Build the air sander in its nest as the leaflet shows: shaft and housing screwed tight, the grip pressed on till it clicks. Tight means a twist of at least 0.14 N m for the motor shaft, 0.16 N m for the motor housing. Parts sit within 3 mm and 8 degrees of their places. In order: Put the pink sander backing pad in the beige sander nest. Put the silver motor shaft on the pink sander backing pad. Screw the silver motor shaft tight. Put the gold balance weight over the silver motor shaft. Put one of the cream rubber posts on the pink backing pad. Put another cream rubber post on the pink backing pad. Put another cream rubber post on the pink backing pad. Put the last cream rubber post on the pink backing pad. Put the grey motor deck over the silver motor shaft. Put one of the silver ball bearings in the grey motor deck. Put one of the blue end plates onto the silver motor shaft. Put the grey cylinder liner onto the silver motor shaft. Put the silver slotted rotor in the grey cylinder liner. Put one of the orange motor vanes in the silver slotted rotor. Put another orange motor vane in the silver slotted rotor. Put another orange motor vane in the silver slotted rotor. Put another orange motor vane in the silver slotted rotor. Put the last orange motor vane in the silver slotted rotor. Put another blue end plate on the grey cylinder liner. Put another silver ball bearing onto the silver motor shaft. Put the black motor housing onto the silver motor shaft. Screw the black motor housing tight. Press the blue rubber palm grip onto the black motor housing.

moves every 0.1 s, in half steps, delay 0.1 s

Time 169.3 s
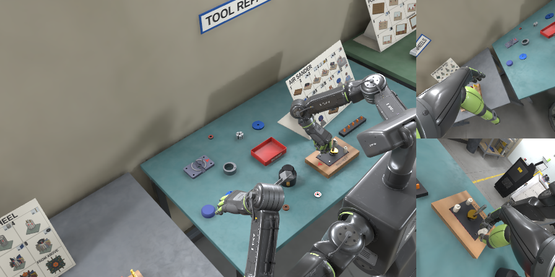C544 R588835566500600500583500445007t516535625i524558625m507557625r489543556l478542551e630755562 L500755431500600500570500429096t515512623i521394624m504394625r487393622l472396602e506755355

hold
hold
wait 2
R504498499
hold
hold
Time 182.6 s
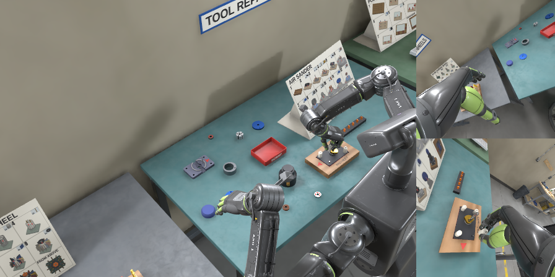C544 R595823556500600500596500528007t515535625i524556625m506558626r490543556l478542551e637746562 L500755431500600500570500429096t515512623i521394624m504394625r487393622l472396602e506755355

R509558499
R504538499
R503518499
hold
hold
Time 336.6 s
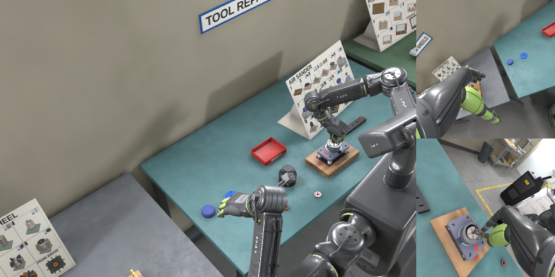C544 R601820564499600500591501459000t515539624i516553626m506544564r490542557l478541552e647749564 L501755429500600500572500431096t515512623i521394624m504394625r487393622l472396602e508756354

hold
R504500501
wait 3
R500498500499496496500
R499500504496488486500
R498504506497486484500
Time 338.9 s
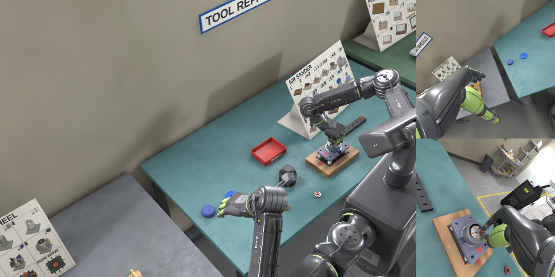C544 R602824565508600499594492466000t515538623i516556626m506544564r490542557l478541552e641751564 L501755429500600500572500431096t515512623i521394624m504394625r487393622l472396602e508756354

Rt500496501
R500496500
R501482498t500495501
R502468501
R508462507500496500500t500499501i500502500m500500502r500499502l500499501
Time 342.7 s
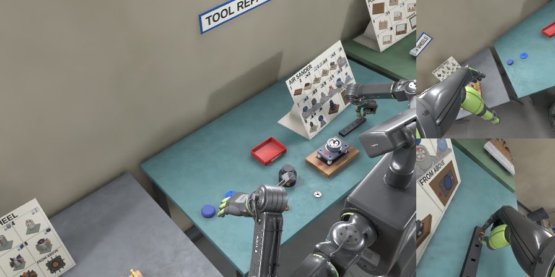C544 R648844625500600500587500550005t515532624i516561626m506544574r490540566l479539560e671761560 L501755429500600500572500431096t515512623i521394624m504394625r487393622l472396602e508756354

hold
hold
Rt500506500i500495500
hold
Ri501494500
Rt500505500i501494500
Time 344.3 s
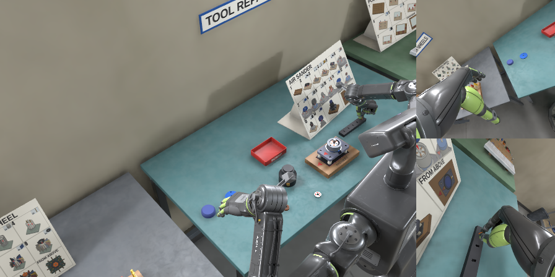C544 R648843625500600500586500550000t515537625i517550625m506544569r490540561l479540556e671761559 L501755429500600500572500431096t515512623i521394624m504394625r487393622l472396602e508756354

R494436492500522500500
R486436480500538500500m500500497r499501498l500501498
R478440467500552500500
R469446457500562500500
R465454449498570499500
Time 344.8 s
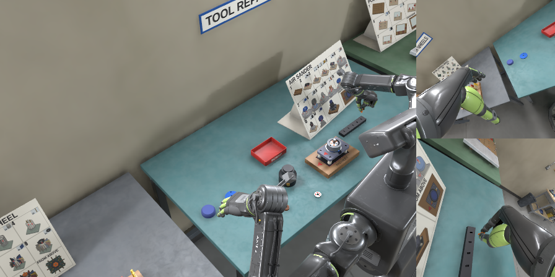C544 R644827620499600500598501519000t515537625i517550625m506544565r490541558l478541553e668756560 L501755429500600500572500431096t515512623i521394624m504394625r487393622l472396602e508756354

R462462446498574499500i500498499m500501500r500502499
R462468446498576499500e459490509
R464472447498574499500
R463474449498574499500e473492503
R463480449500576500500e480484502
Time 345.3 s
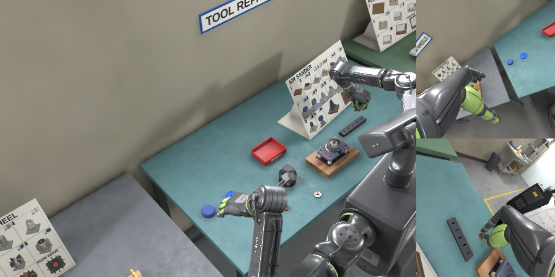C544 R634817606500600500588500453000t515537625i517550625m506545565r490543557l479541552e659754563 L501755429500600500572500431096t515512623i521394624m504394625r487393622l472396602e508756354

R465482449500576500500e489486502
R465484449498574499500e503494497
R464486447497574501500
R464488447499576502500
R464488447500576500500
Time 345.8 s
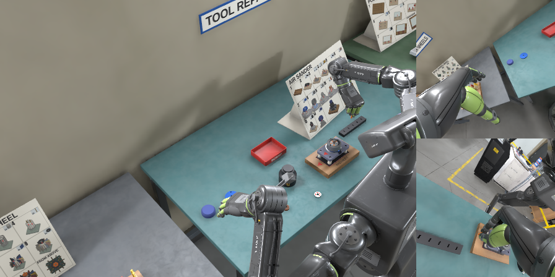C544 R625814594501600500544500410000t515537625i517550625m506545565r490543557l479541552e659752562 L501755429500600500572500431096t515512623i521394624m504394625r487393622l472396602e508756354

R463490444499576502500
R459492441499576502500
R458496438499576502500
R454498437499574502500
R454502439499568502500t502510497
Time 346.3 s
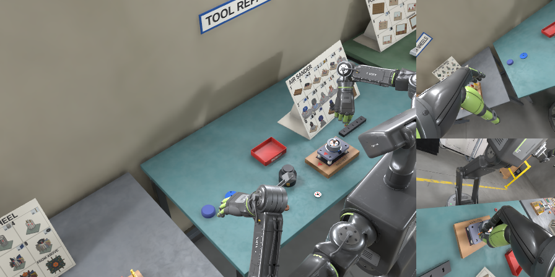C544 R613812577501600500470501405000t515537625i517550625m506545565r490543557l479541552e676755557 L501755429500600500572500431096t515512623i521394624m504394625r487393622l472396602e508756354

R459510443499560502500
R469520455499546502500
R481528470499532502500
R491534484499518502500e508504494
R498534495e503502499
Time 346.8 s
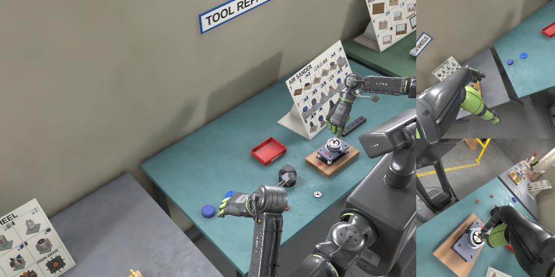C544 R605815566501600500434501425000t515537625i517550625m506545565r490543557l479541552e683757554 L501755429500600500572500431096t515512623i521394624m504394625r487393622l472396602e508756354

R500522500e497500501
hold
R501498498
hold
R501498498499498502500
R502498501497494503500
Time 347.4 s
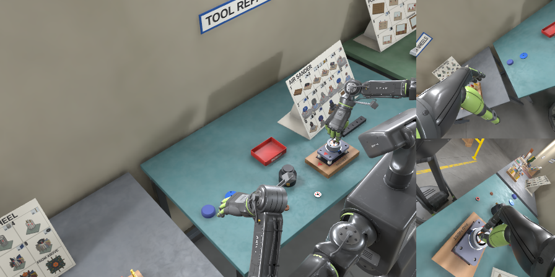C544 R604821566500600500432500427000t515537625i517550625m506545565r490543557l479541552e683757554 L501755429500600500572500431096t515512623i521394624m504394625r487393622l472396602e508756354

R504502501493492502500
R502506501
R500508500
R501510498
R501510498
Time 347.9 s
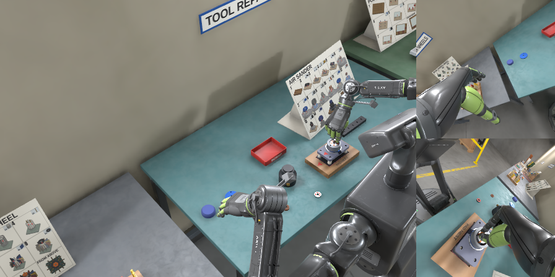C544 R604822566499600496435497424000t515537625i517550625m506545565r490543557l479541552e681757555 L501755429500600500572500431096t515512623i521394624m504394625r487393622l472396602e508756354

R500508500
R500506500
hold
hold
hold
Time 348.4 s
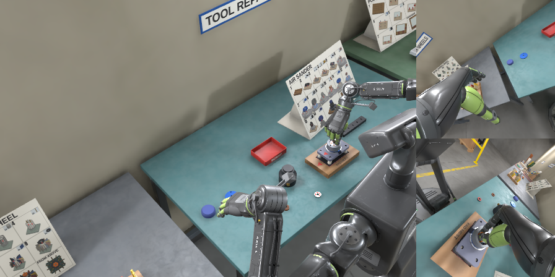C544 R604824566499600496435497424000t515537625i517550625m506545565r490543557l479541552e681758555 L501755429500600500572500431096t515512623i521394624m504394625r487393622l472396602e508756354

Rt501506499i500499500
Rt500501500i500500501
Rt500498500i500502501
Rt500496500i499503501
Rt500493499i498510500m500500502r500499502l500499501
Rt500495500i499508500m500499505r500500503
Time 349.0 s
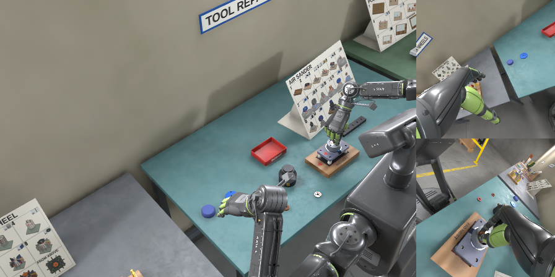C544 R604824566499600496435497424000t515534625i516554626m506545565r490543557l479541552e681758555 L501755429500600500572500431096t515512623i521394624m504394625r487393622l472396602e508756354

Rt500501500i500504499m500499507r500500504l501498503
Rt500504500r500500504l501499505
R501496498i500499500m500499503r500500503
R501484498m500500502
R501470498t500501500m500500502r500500502l500500502
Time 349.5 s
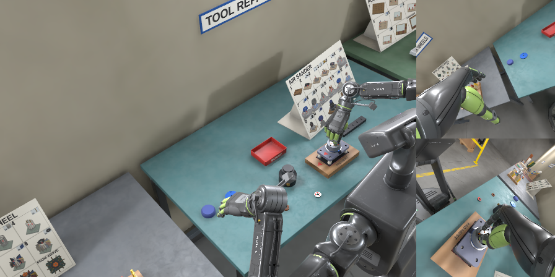C544 R604824566499600496435497424001t515534624i516559626m506543572r490542563l479539558e681757555 L501755429500600500572500431096t515512623i521394624m504394625r487393622l472396602e508756354

R493462495
R482464491r500499501
R455474482500504500500r500499501
R431482473500508500500
R412488467500510500500r500499501
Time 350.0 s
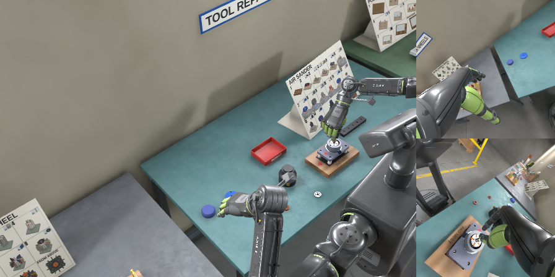C544 R597816564499600496433497425001t515535624i516559626m506543574r490541565l479539559e676755557 L501755429500600500572500431096t515512623i521394624m504394625r487393622l472396602e508756354

R403494463502510501500e434476523
R400498460502512501500r500499501
R401500461502514501500
R401504463501514503500
R401506463501514503500
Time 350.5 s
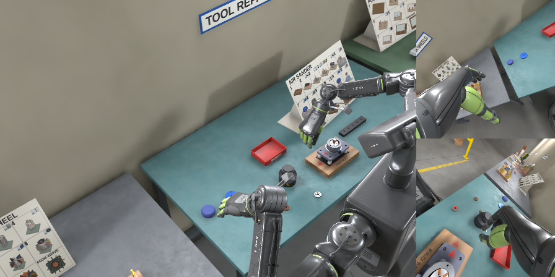C544 R573815555500600497427498432001t515535624i516559626m506543574r490540566l479539559e660751562 L501755429500600500572500431096t515512623i521394624m504394625r487393622l472396602e507756354

R401508463502516501500
R401512463502516501500
R401514463501516503500
R402516465501516503500
R402516465502516501500
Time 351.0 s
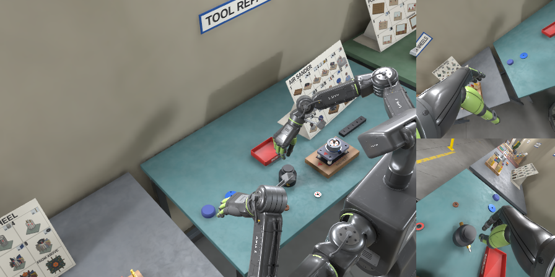C544 R546819545500600498418498443001t515535624i516559626m506543574r490540566l479539559e636748563 L501755429500600500572500431096t515512623i521394624m504394625r487393622l472396602e508756354

R405518464502516501500
R405522464502516501500
R404526466502516501500
R406528467501516503500
R408534467501514503500
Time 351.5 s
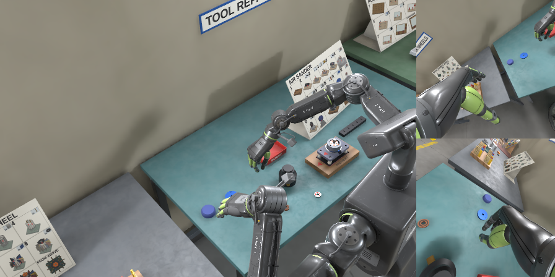C544 R516825534500600499410500457001t515535624i516559626m506543574r490540566l479539559e604750553 L501755429500600500572500431096t515512623i521394624m504394625r487393622l472396602e508756354

R411540469504514501500
R417546471502512501500
R431548478502510501500
R448552484502508501500
R471546492501506503500
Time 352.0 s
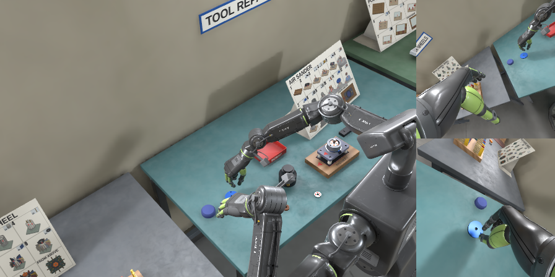C544 R495836526501600499406500466001t515535624i516559626m506543574r490540566l479539559e587759541 L500755428500600500572500431096t515512623i521394624m504394625r487393622l472396602e507756354

R488536498501504503500
R499518502
hold
hold
hold
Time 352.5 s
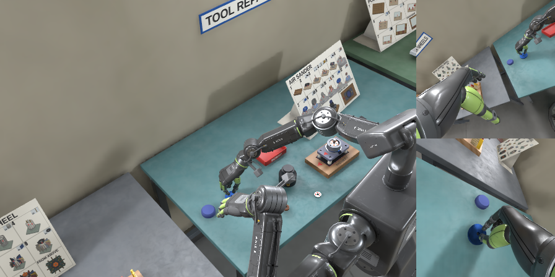C544 R491844525500600500405500469001t515535624i516559626m506543574r490540566l479539559e583766536 L501755429500600500572500431096t515512623i521394624m504394625r487393622l472396602e507756354

hold
hold
R505498504
hold
hold
hold
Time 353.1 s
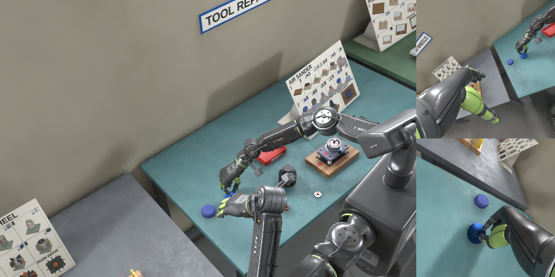C544 R491844525500600500405500469001t515535624i516559626m506543574r490540566l479539559e583766536 L501755429500600500572500431096t515512623i521394624m504394625r487393622l472396602e507756354

Rt500499500i500502500m500500501
Rt500489502i500514502m499500509
Rt499472502i503530502m498513533
Rt500462500i506538500m499541547
Rt501466497i504527497m500554538
Rt501478496i505518496m502544516
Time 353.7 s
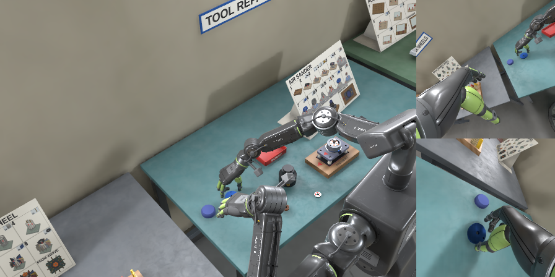C544 R491844525500600500405500469074t515498626i520597627m505579623r490540566l479539559e583766536 L501755429500600500572500431096t515512623i521394624m504394625r487393622l472396602e507756354

Rm502526502
Rm501512500
hold
hold
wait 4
Rt500517501i500484501m500489499
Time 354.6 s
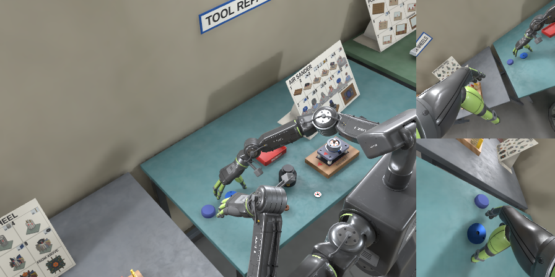C544 R491844525500600500405500469096t515488623i523605624m507606626r490540566l479539559e583766536 L501755429500600500572500431096t515512623i521394624m504394625r487393622l472396602e507756354

R504498499500502500500
R503502497t500514501i500487501m500489500
R502506494t499513500i500488500m500487500
R503512492t499507500i500489500m500488500
R504512495t500506500i500496500m500488500
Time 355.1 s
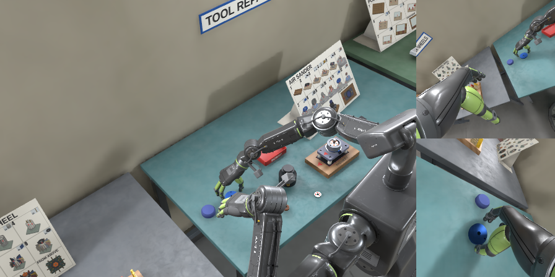C544 R491846524500600500405500469061t515509625i523584626m506588625r490540566l479539559e583766536 L501755429500600500572500431096t515512623i521394624m504394625r487393622l472396602e507756354

Rt500504500i500497500m500495500
Rt500499500i500499500m500501500
Rt500505500i500495500m500499500r500500499
Rt500502500i500499500m500498500r499500500
R502500501t500506500i500497500m500496500r500500499
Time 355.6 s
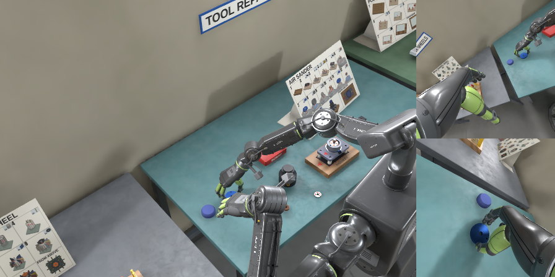C544 R491847524500600500405500469049t515515625i523578626m506580625r490540566l479539559e582767536 L501755429500600500572500431096t515512623i521394624m504394625r487393622l472396602e507756354

R502504501t500499500i500501500m500498500r500500501
R503508499t500499500
R503508499e498516495
R504498499e497500497
Re501494498
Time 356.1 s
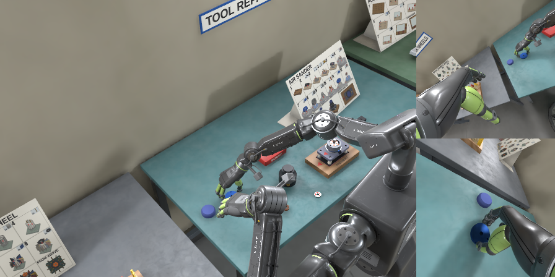C544 R491848524500600500405500470048t515516624i523578626m506579625r490540567l479539559e582768535 L501755428500600500572500431096t515512623i521394624m504394625r487393622l472396602e507756354

Rt501499500
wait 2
Rt500499500
Rt500502500i500498500m500498500
Rt500505500i500495500m500495500
R503498499500502500500
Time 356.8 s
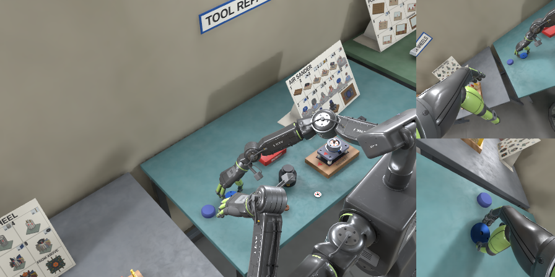C544 R491848524500600500405500469047t515515624i523578626m506577625r490540567l479539559e582768535 L501755429500600500572500431096t515512623i521394624m504394625r487393622l472396602e508756354

Rt500505500i500495500m500495500
R504502499t500504500i500494500m500500499
R504504499t500499500i500494500m500501500
Ri500494500
Ri500493500
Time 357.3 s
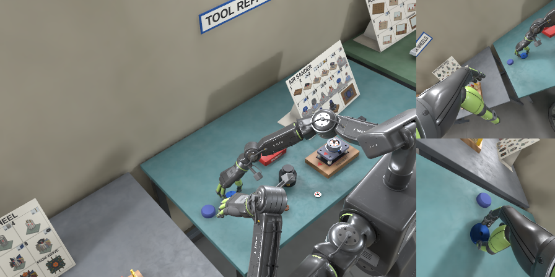C544 R490848524500600500404500470040t515518625i523571626m506575625r490540567l479539559e582768535 L501755428500600500572500431096t515512623i521394624m504394625r487393622l472396602e508756354

Rt501506499i500496499m500498499r500500499
R506506500t501516497i499492497m500493498r500500497l500501498
Rt502525494i499489496m500490497l501500497
Rt502525494i498487497m500491498r500500497l501500497
Rr500500497l501501498
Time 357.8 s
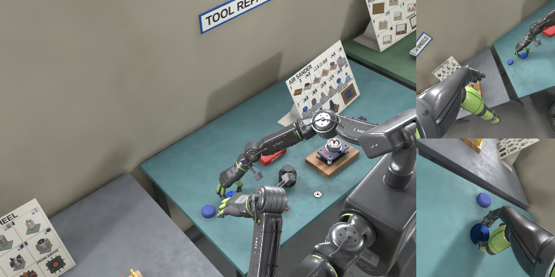C544 R490848524499600500404499470039t515518624i524571625m507574624r490540564l479539557e582768535 L501755429500600500572500431096t515512623i521394624m504394625r487393622l472396602e507756354

R504504499501500498500r500500497l501500498
R504506499t502525494r500500497l500500498
hold
Rr500501497l500500498
hold
Rr500501498l500501498
hold
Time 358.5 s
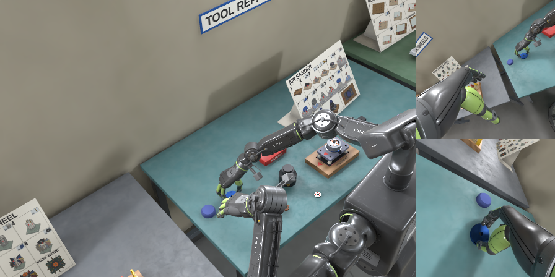C544 R490848524500600500404500471039t514518624i524570626m506574625r490541558l479540553e582768535 L501755429500600500572500431096t515512623i521394624m504394625r487393622l472396602e507756354

R502498501500500500500r500501498
R504490499500498500500
R506480500501496498500t502524495i499488497r499501499l500501499e504498506
R516460503501490498500t502518497i499490498m500494499r499501499
R528442510500482500500m500495499l500501499
R548432519500472500500t503515497i498487497r500501499
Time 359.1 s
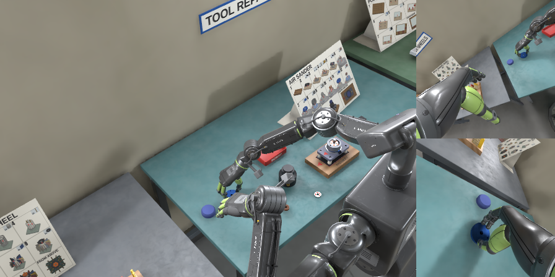C544 R492844524501600500406501467033t514522624i525574626m506567623r490542556l478541551e583766537 L500755429500600500572500431096t515512623i521394624m504394625r487393622l472396602e508756354

R568436524500466500500t503517495i498486496m500499499
R584440532500458500500t503520495i497484496m500498499r500501500
R597446537498450499500t503521494m500497499
R605452539498444499500
R607458540499440497500
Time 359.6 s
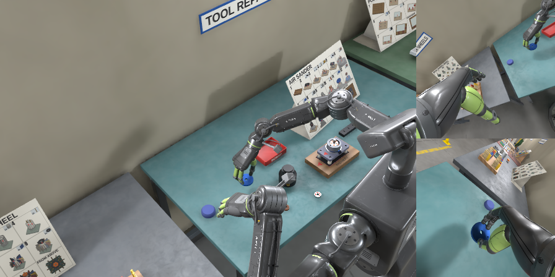C544 R510828532500600501422500437032t514523624i524575626m506566623r490543556l478542551e599759551 L501755429500600500572500431096t515512623i521394624m504394625r487393622l472396602e508756354

R607462540499438497500
R609466541499436497500
R611472541499436497500
R612474542499436497500
R612476542499434497500
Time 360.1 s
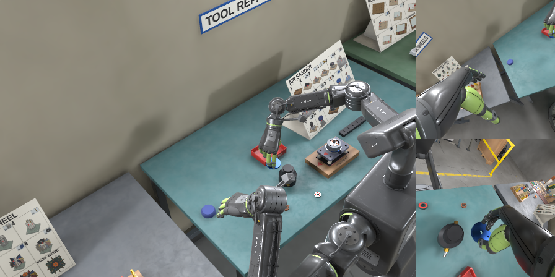C544 R541818544500600501475501403031t514524624i524576626m506564622r490543556l478542551e618758560 L501755429500600500572500431096t515512623i521394624m504394625r487393622l472396602e508756353

R612478542499434497500
R612482542499436497500e539480510
R612484542499438497500
R614486543499442496500
R614490545501444496500
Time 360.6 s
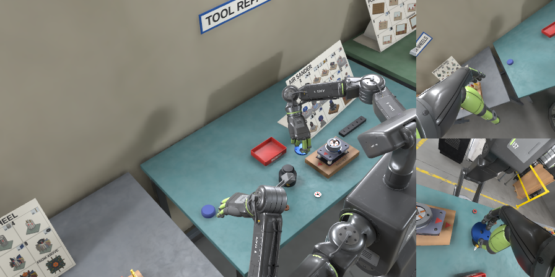C544 R571813555500600500533500406031t514524624i524576626m506564622r490543556l478542551e632754563 L501755429500600500572500431096t515512623i521394624m504394625r487393622l472396602e508756353

R610494543501448498500
R607498540499454497500e563486501
R594504535499464497500e552472497
R575510527501472498500
R549516517501482498500
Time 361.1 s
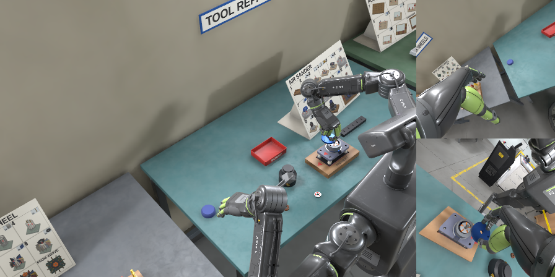C544 R596813565500600500567500425031t514524624i524576626m506564622r490543556l478542551e646750564 L501755429500600500572500431096t515512623i521394624m504394625r487393622l472396602e508756353

R526518509501490498500
R513514505
hold
hold
hold
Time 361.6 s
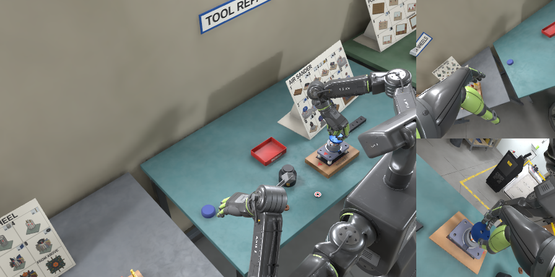C544 R603816568501600501573500432031t514524624i524576626m506564622r490543556l478542551e651751564 L501755429500600500572500431096t515512623i521394624m504394625r487393622l472396602e508756354

hold
R501498498
R499500497
hold
R501498496
hold
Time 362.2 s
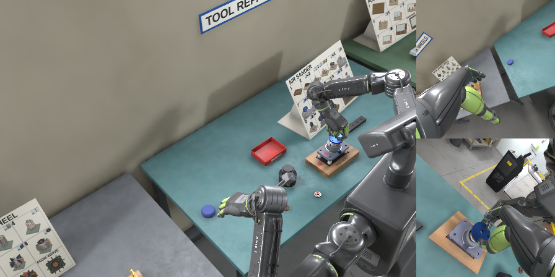C544 R603817568501600501573500432031t514524624i524576626m506564622r490543556l478542551e650751564 L501755429500600500572500431096t515512623i521394624m504394625r487393622l472396602e508756354

hold
hold
R499500502498500499500
R495500507497504497500
R495502509497506497500
R496504505499504497500
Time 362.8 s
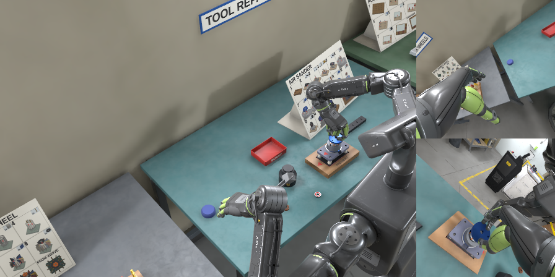C544 R602817569502600499572498430031t514524624i524576626m506564622r490543556l478542551e648752564 L501755429500600500572500431096t515512623i521394624m504394625r487393622l472396602e508756354

R500506500
R503508499
R504510499
R503510499
R500510500
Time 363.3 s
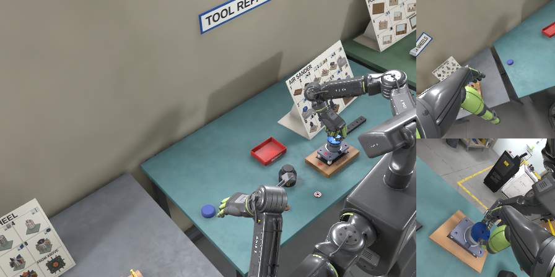C544 R602820569503600499571497430031t513524624i524576626m506564622r490543556l478542551e647753564 L501755429500600500572500431096t515512623i521394624m504394625r487393622l472396602e508756354

R500510500
R503508499
R503508499
R503510499
R503508499
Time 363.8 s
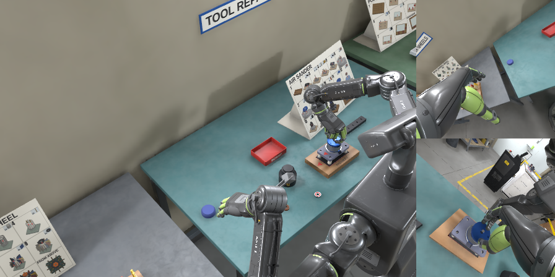C544 R601822569503600499571497430031t513524624i524576626m506564622r490543556l478542551e647754564 L501755429500600500572500431096t515512623i521394624m504394625r487393622l472396602e508756354

hold
R503498499
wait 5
Rt503517495i498483496m500501500l500500501
R502498501500502500500t502508499i499490498m500506502r500499502l500500502
Rt502495501i499500499m500513503r500498507l501497504
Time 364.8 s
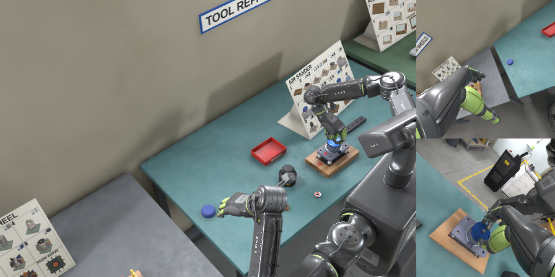C544 R601823569503600499571497429032t513524624i525576626m506566623r490543556l478542551e647754564 L501755429500600500572500431096t515512623i521394624m504394625r487393622l472396602e508756354

R501498498500500500500t502489501i499505499m500515502r500498506l501498507
Rt502488500i499506499
Rt500489500r500500502l500500504
Rt500497500i500502500r500500502
Rr500500502
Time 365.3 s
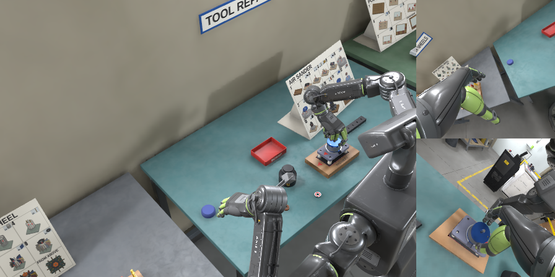C544 R601823569503600499571497429055t515511624i523582625m506581625r490541564l478539559e647754564 L501755429500600500572500431096t515512623i521394624m504394625r487393622l472396602e508756354

R503496499t500502500r500500502l501500501
R503484499
R501472496500498500500r500499501
R494470481503492499500r500499501
R484476460503486499500
R472486437505478498500
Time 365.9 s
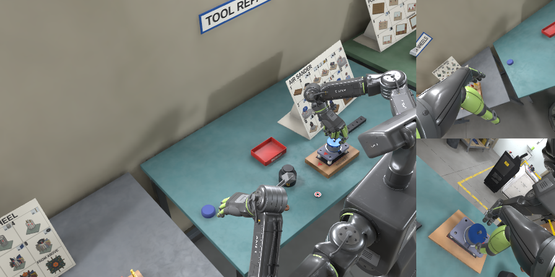C544 R601819568503600499573497431054t515512624i523582625m506581625r490540566l479539560e647753564 L501755429500600500572500431096t515512623i521394624m504394625r487393622l472396602e508756354

R462498421506470496500
R460510416508466496500
R462518416507464498500
R465522420507464498500e425500490
R467524425507464498500e422496485
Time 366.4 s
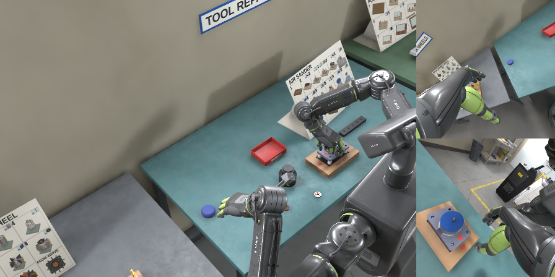C544 R590820546505600508590499457054t515512624i523582625m506581625r490540566l479539560e630751563 L501755429500600500572500431096t515512623i521394624m504394625r487393622l472396602e508756354

R470528428507462498500e421508483
R470534430507462498500e417516477
R469542432508464501500
R472552435508464501500
R478558443506468502500
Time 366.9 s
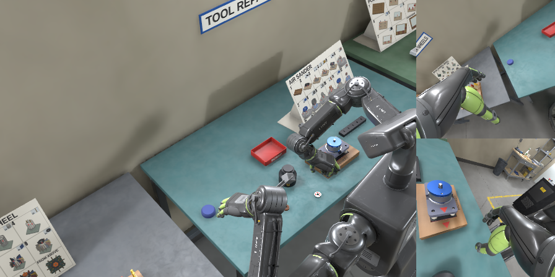C544 R581830527502599517600499490054t515512624i523582625m506581625r490540566l479539560e607756556 L501755429500600500572500431096t515512623i521394624m504394625r487393622l472396602e508756354

R484562456506474502500
R492554476504482501500
R497540490502488501500
R501520498
R504506499499498502500
